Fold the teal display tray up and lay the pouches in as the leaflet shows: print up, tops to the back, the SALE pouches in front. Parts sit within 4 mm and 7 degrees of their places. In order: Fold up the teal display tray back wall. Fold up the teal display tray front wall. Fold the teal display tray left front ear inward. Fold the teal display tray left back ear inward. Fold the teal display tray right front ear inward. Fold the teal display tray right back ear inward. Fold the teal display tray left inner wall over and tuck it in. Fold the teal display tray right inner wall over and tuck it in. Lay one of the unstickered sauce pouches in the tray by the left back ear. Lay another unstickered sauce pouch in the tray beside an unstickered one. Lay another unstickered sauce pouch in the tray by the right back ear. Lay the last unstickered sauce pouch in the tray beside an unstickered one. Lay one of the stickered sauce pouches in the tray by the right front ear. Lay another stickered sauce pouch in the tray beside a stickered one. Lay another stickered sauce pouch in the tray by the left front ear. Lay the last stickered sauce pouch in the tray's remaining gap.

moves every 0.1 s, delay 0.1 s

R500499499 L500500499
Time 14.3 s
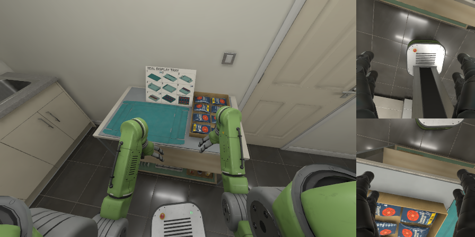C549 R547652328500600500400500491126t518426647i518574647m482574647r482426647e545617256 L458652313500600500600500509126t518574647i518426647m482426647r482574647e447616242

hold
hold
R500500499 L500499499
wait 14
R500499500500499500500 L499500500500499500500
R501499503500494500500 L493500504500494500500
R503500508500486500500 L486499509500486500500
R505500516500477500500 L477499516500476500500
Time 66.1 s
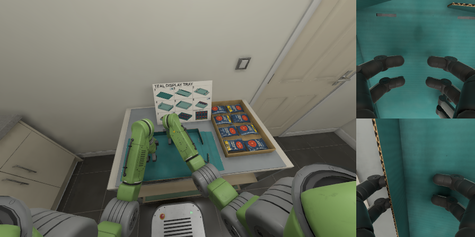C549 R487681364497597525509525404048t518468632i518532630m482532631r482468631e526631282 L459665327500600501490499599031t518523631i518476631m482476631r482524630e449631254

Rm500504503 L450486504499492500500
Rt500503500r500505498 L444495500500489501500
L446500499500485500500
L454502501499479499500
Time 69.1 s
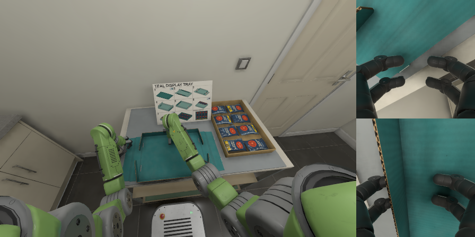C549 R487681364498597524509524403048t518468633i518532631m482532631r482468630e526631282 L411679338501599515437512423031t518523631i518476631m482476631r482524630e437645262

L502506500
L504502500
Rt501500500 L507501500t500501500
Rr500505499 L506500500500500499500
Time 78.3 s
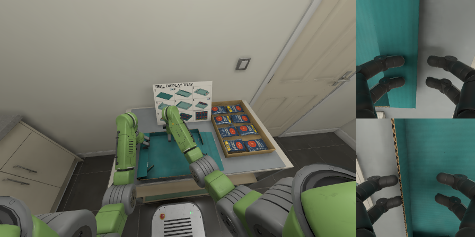C549 R487674365499599514509514401054t518468631i518538634m482538634r482472629e523626290 L438671339501600501400501491031t519524631i518476630m482476630r482524630e444633266

R495485465495499499500t500500499 Li500493505
R492494450493499499500r500498500
R490500440492500499500
R489503437491500499500r500499500
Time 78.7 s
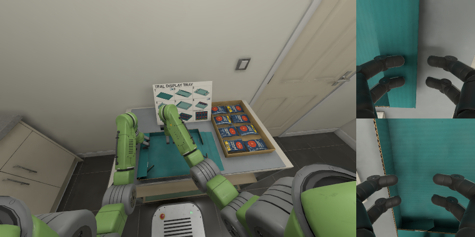C549 R485667352499600508510508401048t519468631i518532631m482532631r482469630e524625284 L438671339501600501400501491031t519524631i518476630m482476631r482524630e444633266

R490503436491500499500
R490503436491500499500 Lm500492505
R490502435490500499500
R492504437490500499500
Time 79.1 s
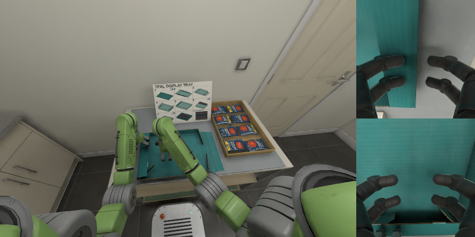C549 R480667324500600498510498401048t518468631i518532630m482532631r482468630e528627270 L438671340501600501400501491031t519524631i518476631m482476631r482524630e444633267

R495507442492500499500
R498514453494500499500
R500520467
R501521483
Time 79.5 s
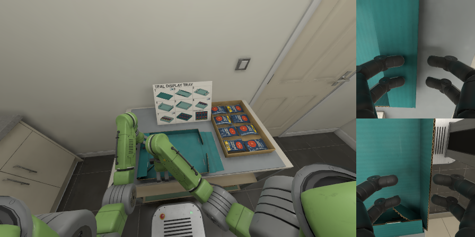C549 R478670300501599488510488401048t518468631i518532630m482532631r482468630e533629259 L438671340501600501400501491031t519524631i518476631m482476631r482524630e444633267

R501517494
R500510499
R500504500
Re503476498
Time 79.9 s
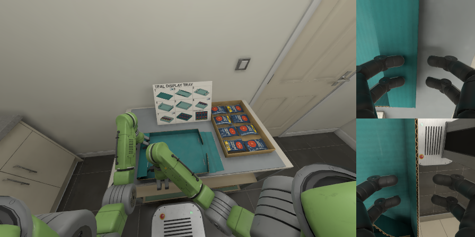C549 R478677295501599486510486401048t518468631i518532630m482532631r482468630e535633257 L438671340501600501400501491031t519524631i518476631m482476631r482524630e444633267

hold
Lm500492504
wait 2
R501500502
hold
R501500501 Lm500493504
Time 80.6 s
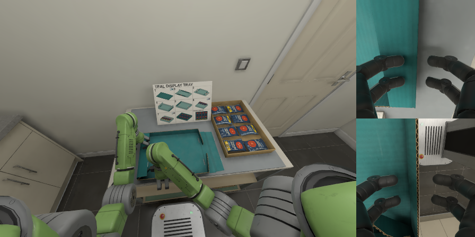C549 R478677295501599486510486401048t518468631i518532630m482532631r482468630e535634257 L438671340501600501400501491032t519524631i518476631m482476631r482524630e444633267

hold
hold
R501505502
R501509503 Li500493504
R500510507e499501502
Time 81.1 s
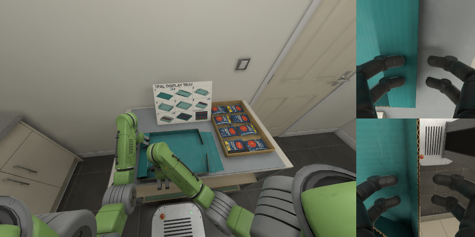C549 R478678295501599486510486401048t518468631i518532630m482532631r482468630e535634257 L438671340501600501400501491032t519524631i518476631m482476631r482524630e444633267

R500510511e497500504
R499507514e495500506
R499504514
R499500512500500500500
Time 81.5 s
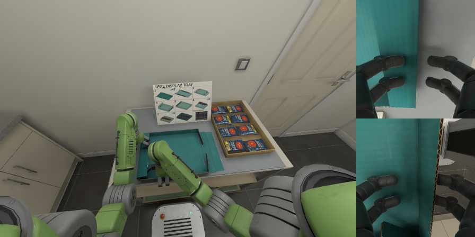C549 R478682300501599486510486401048t518468631i518532630m482532631r482468630e534635259 L438672340501600501400501491031t519524631i518476630m482476631r482524630e444633267

R500501509
R500503506
R500506503 L501506499i500493504
R500507502i500498500 L501504499
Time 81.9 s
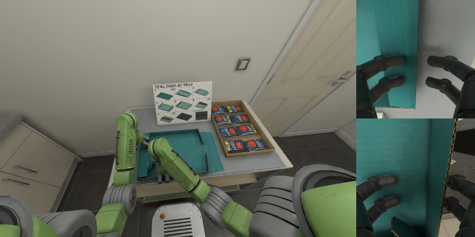C549 R478683303502599486510486402050t518468631i518534631m482534631r482468630e533634261 L438672339501600501400501491032t519524631i518476631m482475631r482524630e444633267

R501507501i500497500m500498499 L501502498i500493504
Rm500497499r500499501 L502500498m500494503
R501506500i500496500m500496500 L501499498500499500500
Rt500498502i500495500m500495500r500498502 L501500498i500497502m500497501
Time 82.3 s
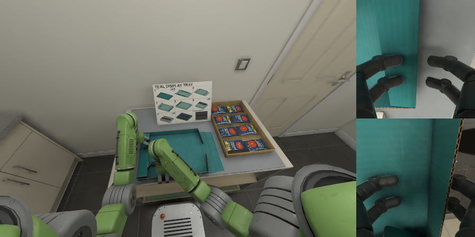C549 R477683303501599487510487401049t518469629i518535631m482535631r482469629e533635260 L438671339500600500400500490035t519524631i518473633m482472633r482524630e444632266

Re500503500 Li500498501m500499500e501496498
Rt500497503i500494499m500494499r500497503
Li500499500m500501499
Ri500494499m500494499r500497503 Lm500501499
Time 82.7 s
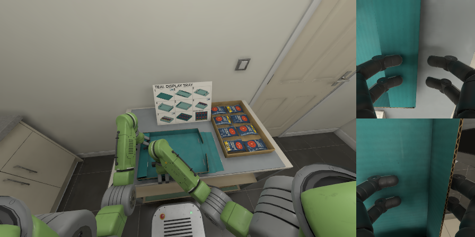C549 R477684303501599487510487401049t518469629i518534631m482534631r482469629e533636260 L439671339501600501401501490035t519524631i518473632m482472632r482524630e444632266

Rt500497503i500494499 Li500499500m500502499
Rm500494499r500496503 Li500500501
Ri500493498m500493498 Li500500501m500502500
Rr500496503 L500504500i500500501m500502500
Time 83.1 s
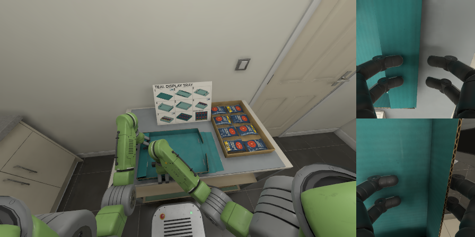C549 R477684303501599488510488401049t518469630i518533631m482533631r482469630e533636260 L439671339501600500401501490033t519524631i518474631m482474631r482524630e444632266

Rt500497503 L499506501m500502500
R501507501501499500500 L499508502i500500501
R501507501503499500500r500496503 L499509502499500501500m500502500
R501504501503500500500t500497503r500496503
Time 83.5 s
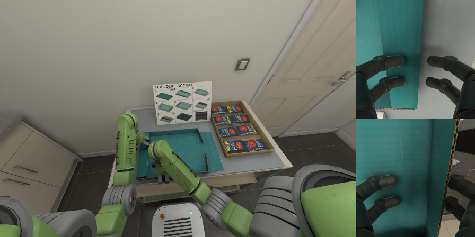C549 R477684303500600491510491401048t518468631i518532630m482532630r482468630e533637260 L439672339501600501401501490031t519523631i518476630m482476630r482524630e444632266

R501500501503500500500i500494499 L498506501
R501494500 Lm500500501
R500486499i500497499 Lm500499501
R499476496t500501499i500498500m500498500r500501499 Lm500499502
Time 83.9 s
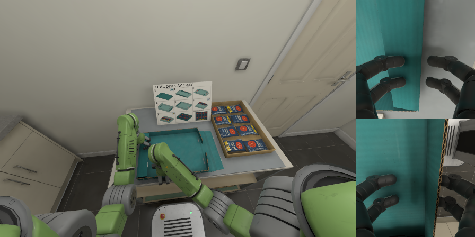C549 R478682302500600495510495401047t518466633i518528630m482529630r482465633e535637257 L439673339500600500400500490031t519523631i518477630m482478630r482524630e444632266

R500471495499500499500t500502498i500499500m500499500r500503498 L499503499i500498503m500498502
R501471502i500502501m500501501 Li500497503
R501475512500501500500i500504501m500504501 Lm500497502
R502486529502501500500t500501499i500504501r500501499
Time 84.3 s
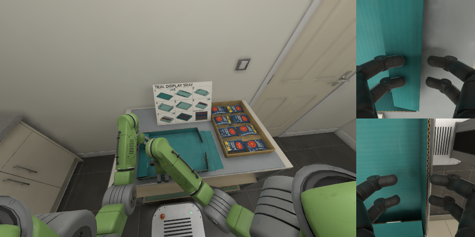C549 R478670303501600494510494401045t518467631i518528630m482528630r482467631e534631258 L439673339500600500400500490031t519523631i518476630m482477630r482524630e444632266

R503497543504500500500i500503500
R503508550
R503516550503500500500m500501500 Lm500497502
R502523542
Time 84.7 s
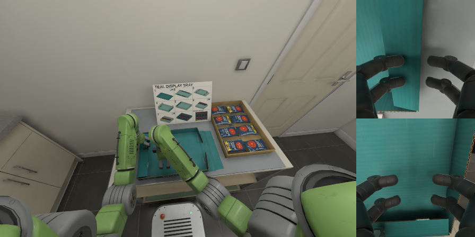C549 R479671321501600497510497400047t518468631i518532631m482531631r482468631e529629266 L439673339500600500400500490031t519523631i518476630m482477630r482524630e445632266

R502527532
R501527518502500501500
R500525507
R500520501
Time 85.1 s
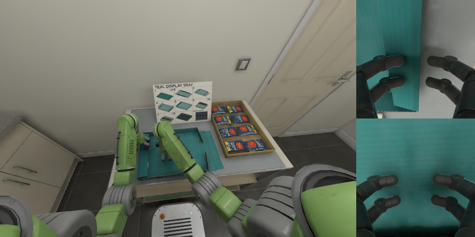C549 R480682332501600499510499400048t518468631i518532630m482532631r482468631e526633273 L439673339500600500400500490032t519523631i518475631m482476631r482524630e445632265

R501515500
R501513499
R501514498t500499501 L500503499500500500500
R501515498i500500502r500499502 Li500499502m500498501
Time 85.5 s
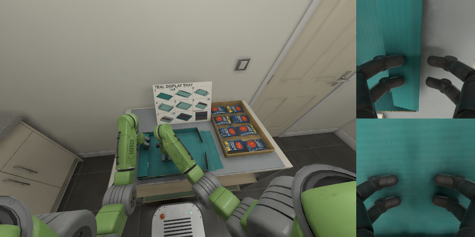C549 R479685334499600500510501400048t518469630i518532629m482533629r482469629e526635274 L438673340500600500400500490032t519523631i518475631m482476631r482524630e444633266

Rm500500503
Ri500499503m500499503r500498502
Rt500498502i500499504r500498503
Rm500499503
Rm500499504 L499505500m500499500
Rt500498502i500500504r500498503 L500508500500499501500i500498501
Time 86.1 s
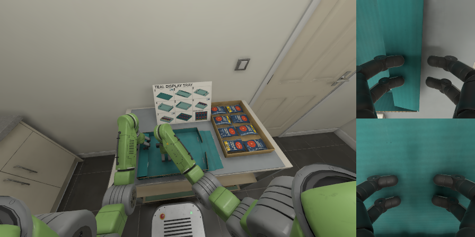C549 R479685334499600501510501400048t518468630i518532629m482532629r482469629e525635274 L438673340500600500400500490032t519524631i518476631m482475631r482524630e444633267

Rt500498503i500500505 L501512500499498503500
Rm500500505r500497504 L500516500499498505500i500498502
R501515499 L499518500499499508500m500500501
L498518500498500509500i500497503
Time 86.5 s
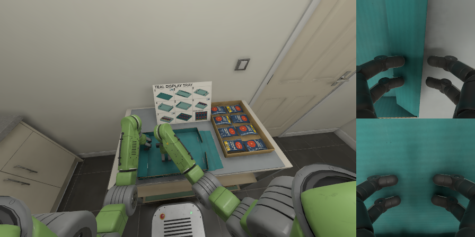C549 R479685334499600501510501400047t518468631i518532630m482532630r482468631e525635275 L439677340495600500401495488031t519524631i518477629m482475630r482524630e445634267

L497516500498500508500
Ri500501504m500501503 L497511501499500506500i500499503m500501501
L497507501
Ri500502504m500501503r500497502 Li500501501
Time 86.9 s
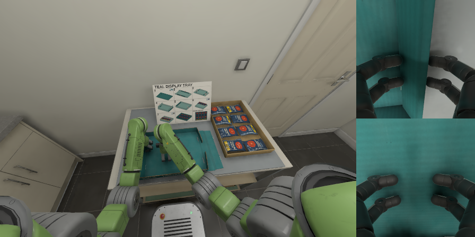C549 R478684334499600500510500400047t518468631i518531630m482532631r482468631e525635274 L439681340485599499402485488034t519524631i518473632m482475631r482524630e446635266

L497504501500499501500i500502500m500502501
Rt500498501m500502503
Rr500496502 Li500503499
L497503501499500500500t500498499i500503498m500501500r500498500
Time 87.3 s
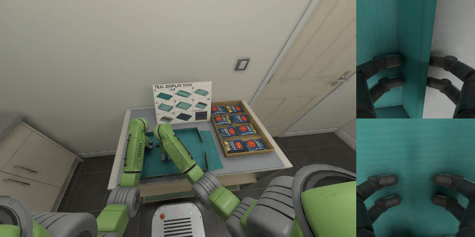C549 R478684334499600500510500400047t518468631i518532630m482532631r482469631e525635275 L439681340485599499402485488034t519524631i518474632m482475631r482524630e446636266

Lt500496499r500495500
Ri500503504
L498503501499500501500i500502499r500495500
L499503501t500498500r500495500
Rt500497501m500502503r500495502 Li500501499r500495500
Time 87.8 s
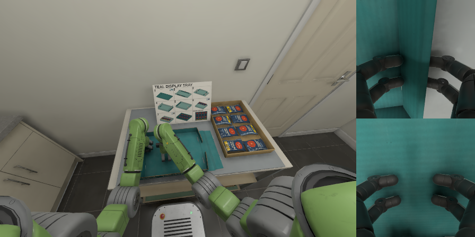C549 R479684334499600500510500400047t518468631i518532630m482532631r482469631e525635275 L439681340484599499402484488029t519520630i518474631m482475630r482519630e447636266

Lt500498500r500501500
Rm500503503 Lt500500499i500506498m500505498r500495498
Ri500503504 Lt500493496i500517493m500516493r500485492
L497503501t500487492i500526486m500525487r500476485
Lt499485491i500526485m500525486r500474483
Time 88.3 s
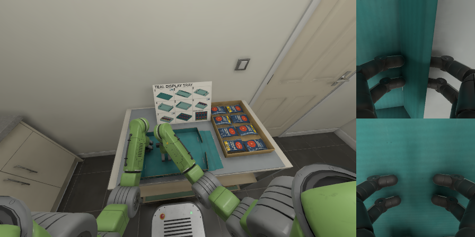C549 R479684334499600500510500400048t518468631i518532630m482532630r482469630e525634275 L439681339484599498402484488021t519517629i518480629m482480628r482516630e447636266

Ri500503504m500503503r500494502 L498502501500500501500t499488492i500521488m500520489
Rt500498502 Li500519490m500519490
Lt501489494
Rt500499502i500503504 Li500516491m500517491r500478485
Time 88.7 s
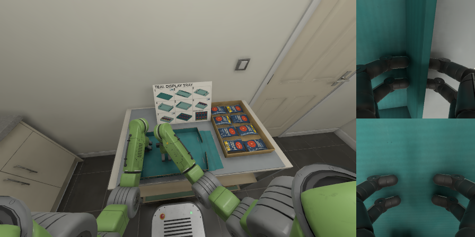C549 R479684334499600500510500400048t518468631i518532630m482532630r482468630e525634275 L438682339484599499402484488013t517514627i518485627m482484627r482513628e447636266

Li500514492m500515492r500480486
L502500502t500493496i500511494m500512494r500482488
Rm500502503 Li500509496m500510495
L501501501
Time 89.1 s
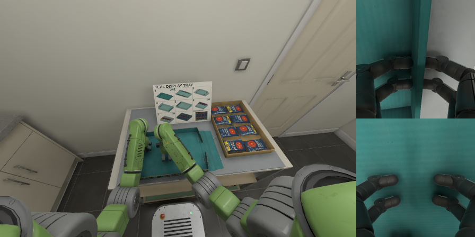C549 R479684334500600500510500400048t518469631i518533630m482533630r482468630e526634275 L438682339484599498402483488006t519511626i518489625m482489625r482511627e447636266

Lr500482487
Rr500495503 Li500510495
hold
Rt500499502
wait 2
R502512498m500501503
R502508498 L502502502r500482486
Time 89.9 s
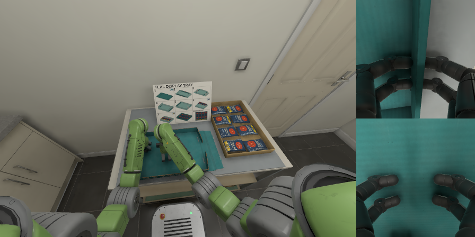C549 R479684334499600500510500400048t518469631i518533630m482533630r482468631e526634274 L438682339484599498402484488006t519511626i518489626m482489626r482510627e447636265

R501499498t500499501i500502504 Li500509496
R501489498r500496502 L501503501
R501480499t500500499m500501500r500498501 L498503500
R501476499i500499498m500499498r500503498 L494503498r500482487
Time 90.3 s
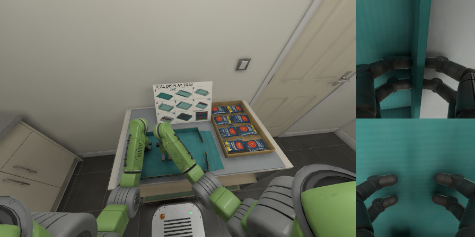C549 R480681333500600500510500400051t518468632i518534634m482534633r482463633e526634273 L438682339484599498402484488006t519511626i518489626m482488625r482510627e447636264

R500484499t500500499i500498497r500504498 L487503497i500510496
R499493499t500500499i500498497m500499498r500504498 L481503496
Ri500499498 L479503496
L478503496
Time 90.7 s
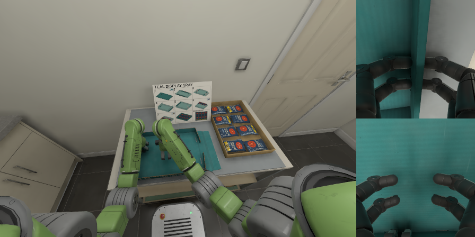C549 R479675333500600500510500400048t518468631i518532632m482532631r482467631e525631273 L433682338484599499402484488006t519510626i518488626m482488625r482510626e446636264

L479503496
L480503496
L484504496
L490506497500500500500
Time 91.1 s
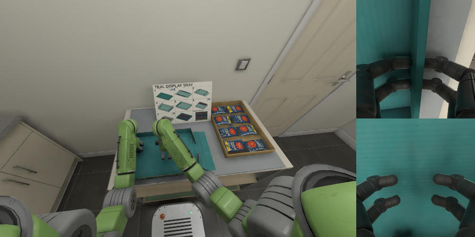C549 R479675333500600500510500400048t518468631i518532631m482532631r482467631e525631274 L425682337484599499402484488006t519510626i518488626m482488625r482510626e444636263

L495507497
L496508498499499499500
L496509498
L497510498499500500500t500495497i500513492m500514493r500484490
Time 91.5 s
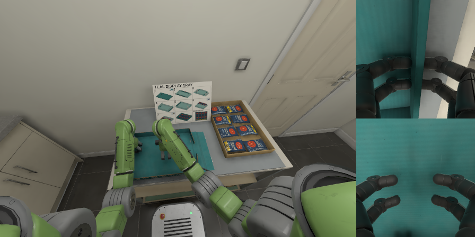C549 R479675333500600500510500400048t518468631i518532631m482532631r482467631e525631274 L423682338486599499402486488006t519510625i518488625m482487625r482509626e443636264

hold
Li500513493
Lm500513494
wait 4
R498500500
hold
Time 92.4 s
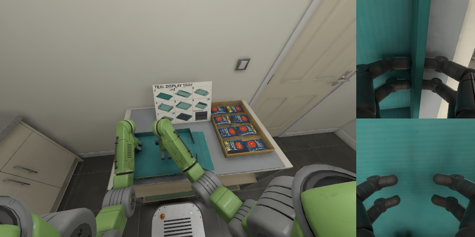C549 R479675333500600500510500400048t518468631i518532631m482532631r482467631e525631274 L423682338486599499402486488006t519510625i518488625m482487624r482509626e443636264

hold
hold
L499500500500500500500
hold
hold
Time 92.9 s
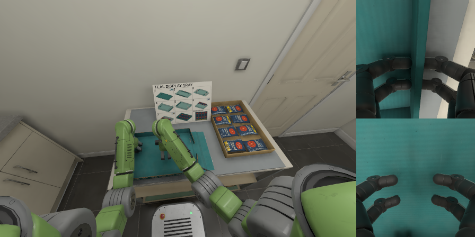C549 R479675333500600500510500400048t518468631i518532631m482532631r482467631e525631274 L423682338486599499402486488006t519510625i518488625m482487625r482509626e443636264

hold
Lm500514493
hold
L501499499500500500500
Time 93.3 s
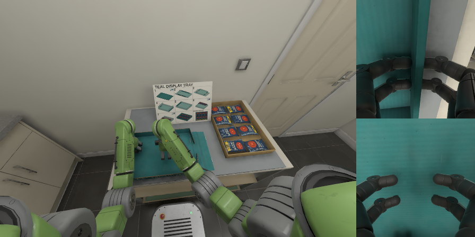C549 R479675332500600500510500400048t518468631i518532631m482532631r482467631e525631273 L424682337486599499402486488006t519510625i518488625m482487625r482509626e443636263

R500500499
Li500513492
hold
Lt500497499i500508496m500508496r500489494
Lt500499499i500502499m500502499r500498499
Lt500501500i500499500m500499500r500501500
